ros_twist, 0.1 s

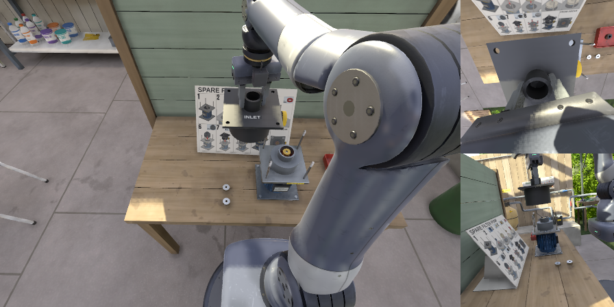R 470 114 418, -1 1 -100, 21 -98 -1, 49. Base. Camera 14 157 799, 59 2 -81, 4 -100 0

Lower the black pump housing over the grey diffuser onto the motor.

twist: {linear: {x: -0.036, y: -0.244, z: 0.068}, angular: {x: 0.00, y: 0.00, z: 0.00}}
gripper: {position: 0.039}
cmd_vel: {linear: {x: 0.000, y: 0.000}, angular: {z: 0.00}}
